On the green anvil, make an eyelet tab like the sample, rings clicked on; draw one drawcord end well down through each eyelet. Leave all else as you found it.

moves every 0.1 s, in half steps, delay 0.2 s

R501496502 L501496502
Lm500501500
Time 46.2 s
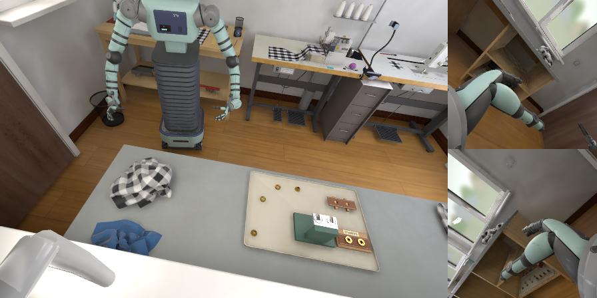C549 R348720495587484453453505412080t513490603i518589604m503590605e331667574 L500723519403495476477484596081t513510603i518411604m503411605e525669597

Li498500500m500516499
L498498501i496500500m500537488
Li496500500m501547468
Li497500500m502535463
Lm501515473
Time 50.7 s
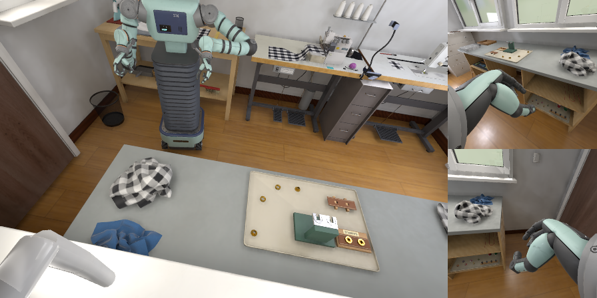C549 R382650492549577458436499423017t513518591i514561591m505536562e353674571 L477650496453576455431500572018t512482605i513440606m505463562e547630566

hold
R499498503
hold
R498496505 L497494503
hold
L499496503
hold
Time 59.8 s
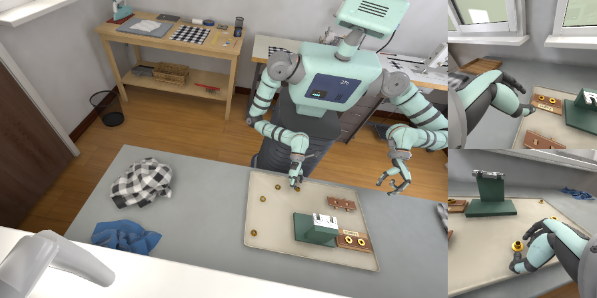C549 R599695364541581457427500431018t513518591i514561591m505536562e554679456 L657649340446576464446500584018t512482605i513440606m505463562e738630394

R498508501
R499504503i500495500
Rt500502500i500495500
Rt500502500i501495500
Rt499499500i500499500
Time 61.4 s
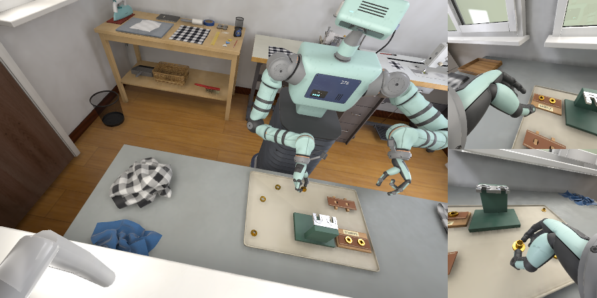C549 R600685355541581457427500432010t515523591i515554592m505537557e554678446 L657649340446576464446500584018t512482605i513440606m505463562e738630394

R520444422i501496498e504450396
R520454416500502500500t500503499i501495498e515448407
R519462412t500504498m500500499e524450421
R519472414498502501500i501494497m500500498e527450430
R520480420t500505498e527450439
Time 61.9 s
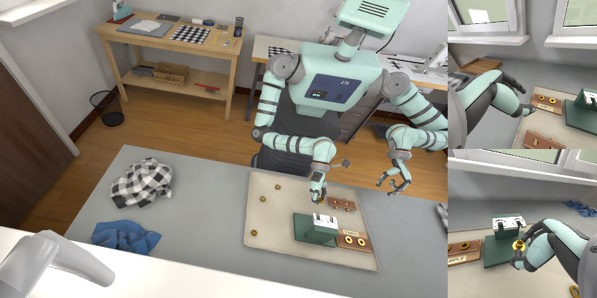C549 R606670333539581457426500433011t515522591i515554592m505537557e556666418 L657649339446576465446500584018t512482605i513440606m505463562e738630394

R515492437497502499500m500500498e519460454
R508502459m500501498
R502504476
R500502489
R499502498500500500500t500503498i500496498
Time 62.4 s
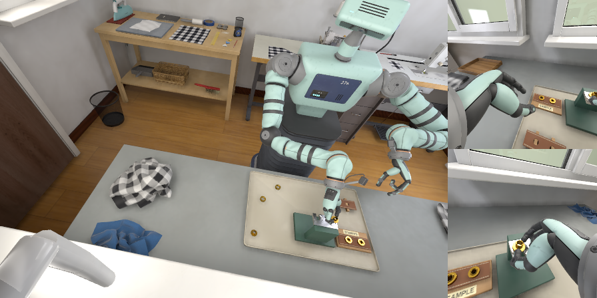C549 R610668316539581456425500434011t515522591i515554592m505538553e562655404 L657649339446576465446500584018t512482605i513440606m505463562e738630394

Rt500502499i500497499m500499502
R499498503
Rm500499503
hold
hold
R496500506508500499500
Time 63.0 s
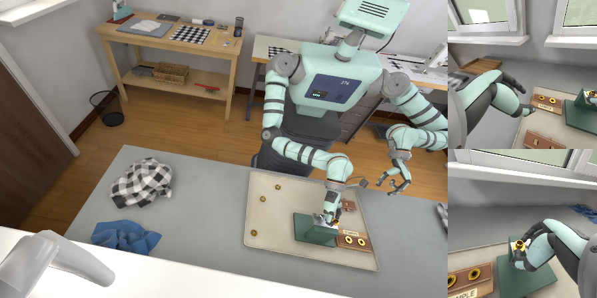C549 R610669314539581456425500434010t515522591i514554592m505537556e562654403 L657649339446576465446500584018t512482605i513440606m505463562e738630394

R493504509516500498500e498488490
R492502507515500499500t500502499i501497499e493484486
R493502505509500501500t500502499i501497499e492486490
R495502504504500500500t500501500i500499500m500500506e496492495
R498502505t500498501i499506501m500500505
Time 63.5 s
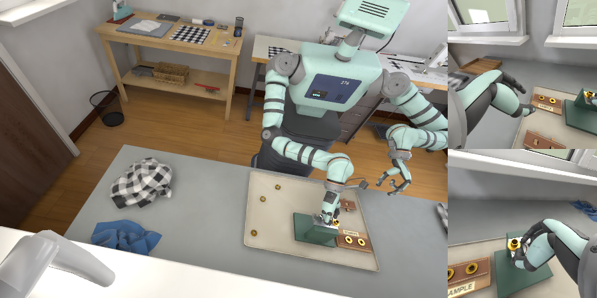C549 R609670316539584463425506435007t515524590i515551591m505537556e562652401 L657649340446576465446500584018t512482605i513440606m505463562e738630394

R499502503t499495501i498508501m500500502
Ri498509501m500500502
Ri498509502
Rt500499500i499508502
hold
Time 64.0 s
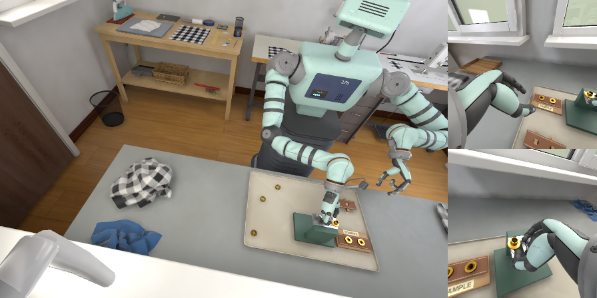C549 R609671316539585464425507435012t514521591i515556590m505536561e561652401 L657649340446576464446500584018t512482605i513440606m505463562e738630394

Ri499506502
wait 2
R482480502500498500500t500497500i498508502e482494496
R460462502499496498500e461488493
R434458501497494499500i500502500e441490503
R413470502496490500500i501497499e426494514
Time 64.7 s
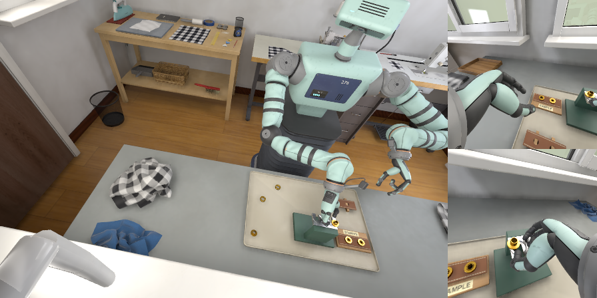C549 R608669316539585464425507434017t514520591i514562592m505537562e560651401 L657649340446576465446500584018t512482605i513440606m505463562e738630394

R403496504496488500500i501496499e418498526
R403518502496488500500i500497500e419500534
R406536500496488500500e425502540
R411546501496488500500i500499500e432502542
R413552502496488500500
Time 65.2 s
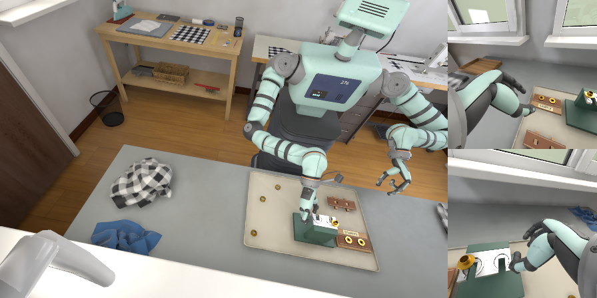C549 R586666316542584465431505427019t514518591i514562591m505537562e540650406 L657649340446576465446500584018t512482605i513440606m505463562e738630394

R413554502496488500500
R413554502496488500500
R415552501496488500500
R422550501497490499500
R426546502497492499500
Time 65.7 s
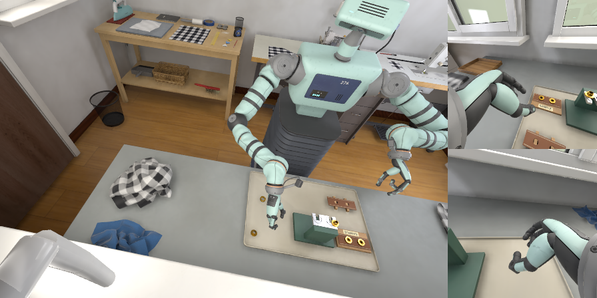C549 R562681316547582467440502420018t514518591i514561591m505537562e524650417 L657649340446576465446500584018t512482605i513440606m505463562e738630394

R443534502496492500500
R462522501
R479510501498498501500
R492504503
R496502501
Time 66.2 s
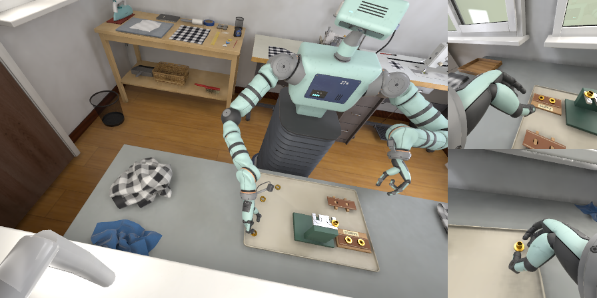C549 R544693316550581469447500415018t514518591i514561591m505537562e518648422 L657649340446576465446500584018t512482605i513440606m505463562e738630394

hold
R499498503
R499498503500498500500
hold
hold
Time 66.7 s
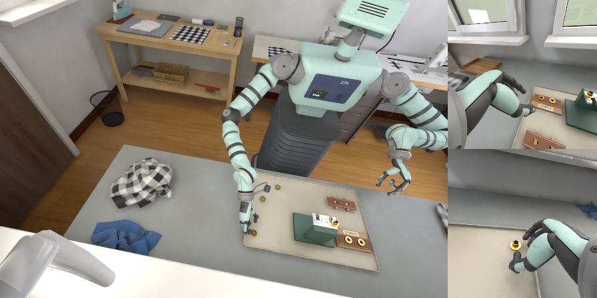C549 R543694316550581469447500415018t514518591i514561591m505537562e518648422 L657649340446576465446500584018t512482605i513440606m505463562e738630394

hold
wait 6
R506504487 L496518508501512497500t501504500i500495500
R510512475 L492542512502526493500t501509500i500490500
R509516478 L490554512501532491500t500512500i500488500
R505516490t500502500i500497500 L488556515502536493500
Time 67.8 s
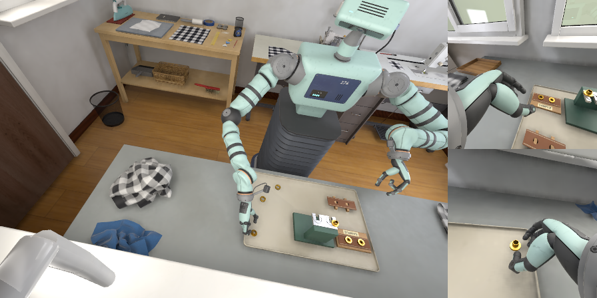C549 R543695315550581469448500415018t514518591i514561591m505537562e519648420 L656651340445577467449500586019t512483605i513439606m505463563e739630395

R501512497t500505500i500495500 L487558516502536493500
R501506502 L487558516501536491500
R501502502i500495500 L487558516503536490500e503498503
R499502503i500495500 L486558514504536492500e499496498
Rt500502500i500495500 L486556514502534493500e496500495
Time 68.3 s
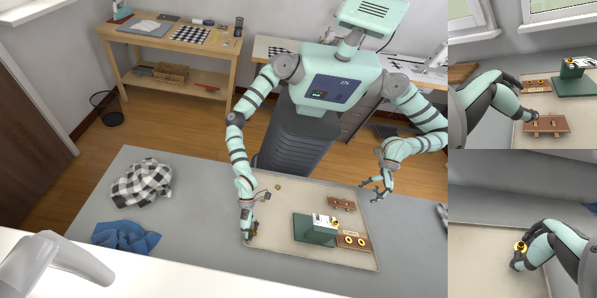C549 R544699311550581469448500414013t514521591i514557592m505536562e523648417 L653668344444582486479502598037t512494605i513427606m505463563e742632401

Rt500499499i500499499 L486554514501532491500
Rt500502498i501497498m500500499 L489542510502526493500
R499498503m500500497 L492526507500518496500
R499492503t500505499i500496499 L496514506501512497500
R499486503i500494498m500500497 L498504505
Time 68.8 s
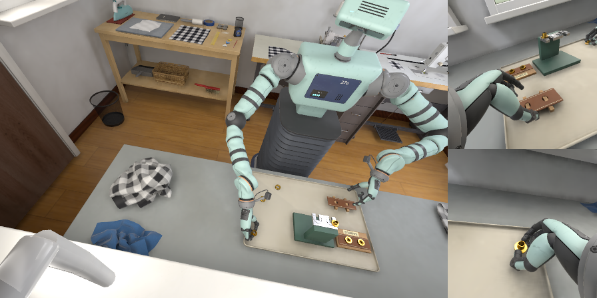C549 R544699311550581469448499414011t514521590i515554591m505536562e523648417 L650683348449586504510501600037t512495605i513427606m505463563e741632399

R506472504499502498500m500500497 L500500504500502500500
R515458505499504498500t500502499i501496499e492492501 L499500503500502500500
R533442507500506500500i501497499m500500498
R548428508500510500500m500501499
R563422509500512500500
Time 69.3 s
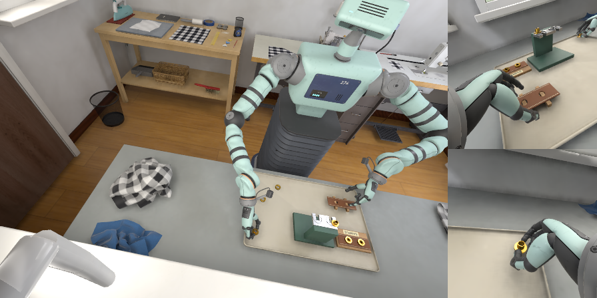C549 R545694312550581469447500415011t514522591i515554592m505536557e521648418 L649686349450586508516500599037t512495605i513427606m505463563e741632399

R574426511500514500500t500503498i500496498
R585436511500514500500m500500499
R594446512500514500500t500504498i500495498
R598458513500514500500t500503499i501495498m500500498e558514468
R600466512500514500500t500501499i501496499m500500499e569514466
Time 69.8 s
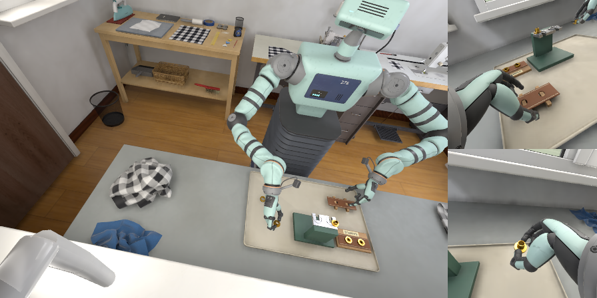C549 R563675313546581463437500422011t514523591i514555592m505537556e526650415 L649686349450586508516500599037t512495605i513427606m505463563e741632399

R601476514500514500500m500500501e578516469
R595482514500514500500e579514473
R574494511500512500500m500500502e563510481
R550502507
R527504505500502500500
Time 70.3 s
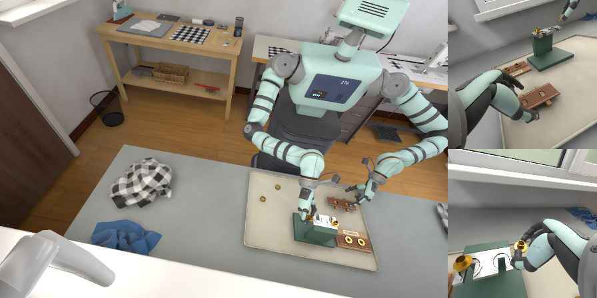C549 R590668316540581457427500432011t515522591i515555592m505537556e545654407 L649686349450586508516500599037t512495605i513427606m505463563e741632398

R512504504
hold
R501498502
hold
hold
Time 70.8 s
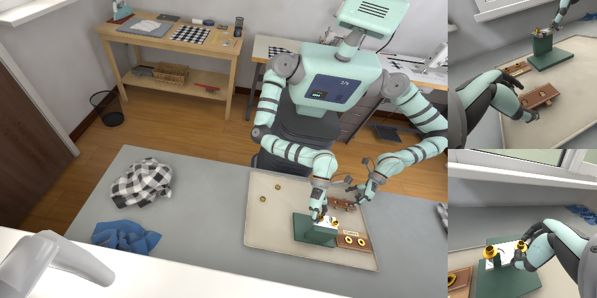C549 R598669317539581456425500434011t515522591i515555592m505537557e551656406 L649686349450586508516500599037t512495605i513427606m505463563e741632398

hold
hold
R497498503
R495498504500502500500
hold
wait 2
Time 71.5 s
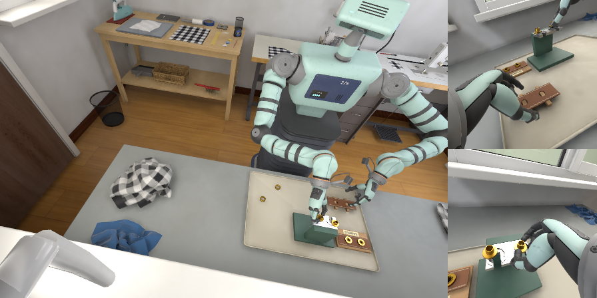C549 R598669317538581456425500434011t515522591i515555592m505537557e552656406 L649686349450586508516500599037t512495605i513427606m505463563e741632398

R495500504494500502500
R493504505491500505500
R493504505
R497502503497500503500
R498502501
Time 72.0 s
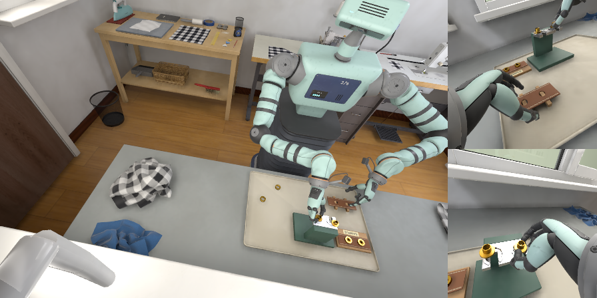C549 R597670317536580453424496435011t515522591i515555592m505537557e551656407 L649686349450586508516500599037t512495605i513427606m505463563e741632398

R498504501i500497498
Rt499500500i500499499
Rt499499500i500501500
Rt499498500i500501500
Rt499497501i500502501
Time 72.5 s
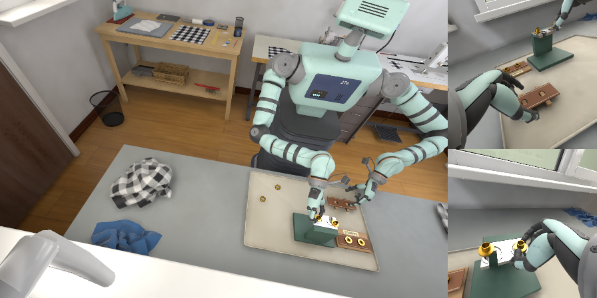C549 R597671317536580452425494435011t516522590i515555592m505537557e550657407 L649686349450586508516500599037t512495605i513427606m505463563e741632398

Ri500503500
Rt498497501
Rt498496501i500503500
Ri500501500
Rt497496501
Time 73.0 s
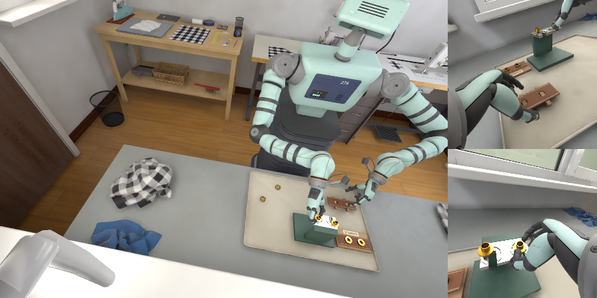C549 R597671317536580452425494435014t516521590i515558592m505537557e550657407 L649686349450586508516500599037t512495605i513427606m505463563e741632398

Rt497497502
hold
Rt496497502
hold
hold
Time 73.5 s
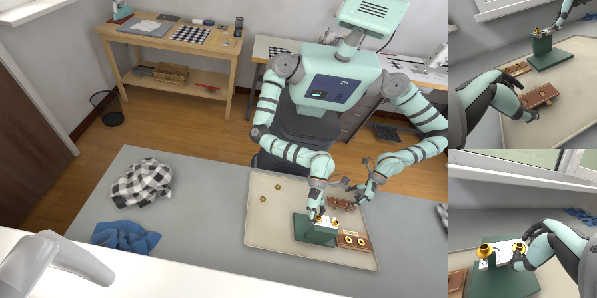C549 R597671317536580452425494435016t516519590i515559592m505537557e550657407 L649686349450586508516500599037t512495605i513427606m505463563e741632398

Rt496497501
Rt495498501
hold
hold
hold
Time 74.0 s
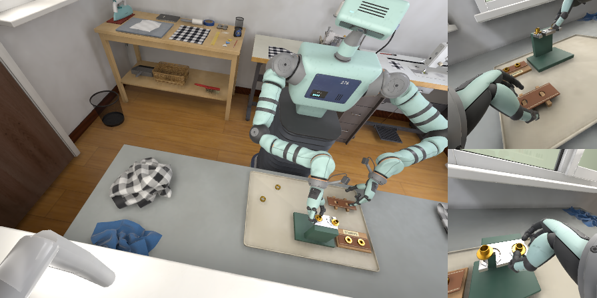C549 R597670317536580452424495435017t515518590i515559592m505537557e550657407 L649686349450586508516500599037t512495605i513427606m505463563e741632398

Rt495498501
hold
hold
R499504503
hold
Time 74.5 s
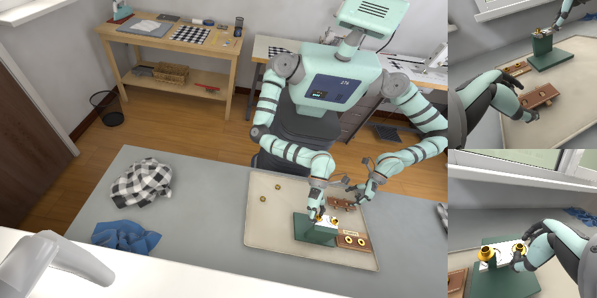C549 R597670317536580452424495435017t514519590i515559592m505537557e550657407 L649686349450586508516500599037t512495605i513427606m505463563e741632398

hold
R499492503
R501480502
R508474499
R516476498502500499500t502499500i499503500m500500503
R525484499501500497500t503500499m500499504e518486485
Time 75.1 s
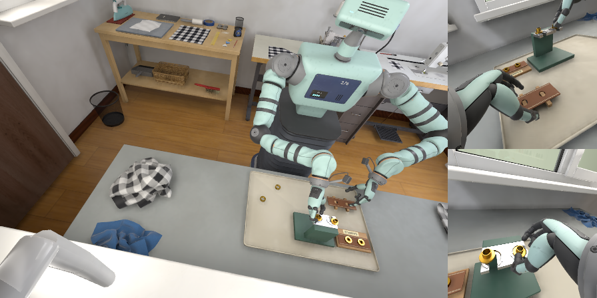C549 R597668317536580452424495435018t510517591i515559592m505537557e551656407 L649686348450586508516500599037t512495605i513427606m505463563e741632398

R531492497501500497500t503501499m500500504
R535494496503500497500m500500503
R535496496503500497500
R530496495503500497500i500500499
R525496497
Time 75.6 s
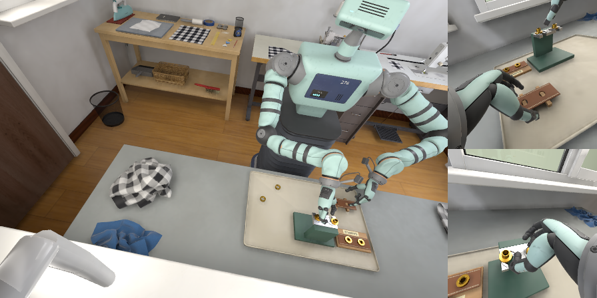C549 R606666316537581454424498435019t513518591i514562592m505537562e557654403 L649686349450586508516500599037t512495605i513427606m505463563e741632399

R515496499
R509496501501500497500
hold
hold
hold
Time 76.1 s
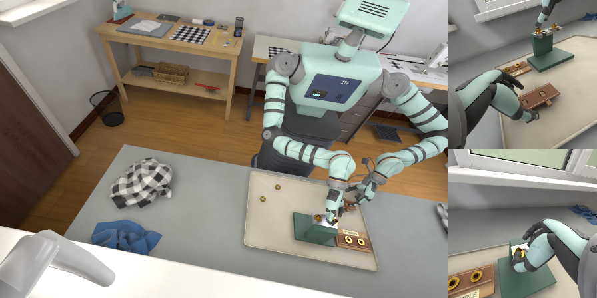C549 R611666314539581456424500435019t513518590i514561591m505537562e562653402 L649686349450586508516500599037t512495605i513427606m505463563e741632399

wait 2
R499508503501498502500
R501516504
R501516504
R500514504t501503500i500498500
R499510503t501505500i500495500
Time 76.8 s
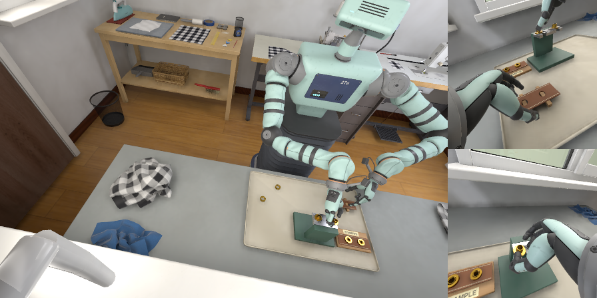C549 R611668315539581456425500434019t513518590i514561591m505537562e562653402 L649686349450586508516500599037t512495605i513427606m505463563e741632399

R499506503
Ri500495500
Ri500495500
Rt500501500
Rt499499500i500499500
Rt500502499i501498499m500500499
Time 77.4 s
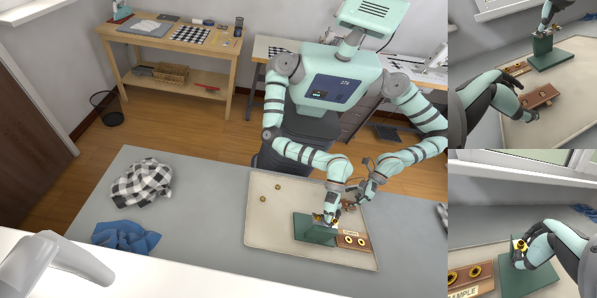C549 R611671315538581456425500434011t515522591i514555592m505537562e562654403 L649686349450586508516500599037t512495605i513427606m505463563e741632399

Rm500500497
R497494503t500504499i500496499
R497490503t500505498i500495498m500500497
R493488505t500503499i500496499m500500497
R492490507t500502499i500497499e489498498
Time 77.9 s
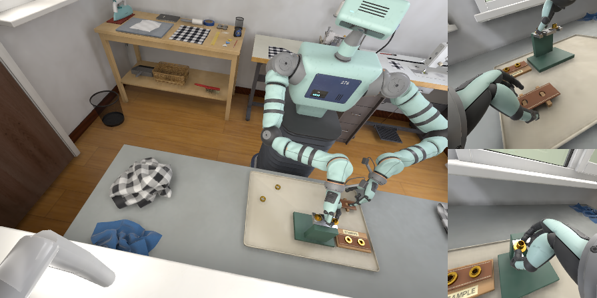C549 R611670315538581456425500434011t514522591i515555592m505537559e562654403 L649686349450586508516500599037t512495605i513427606m505463563e741632399

R490494508
R491494505
hold
hold
R499496503
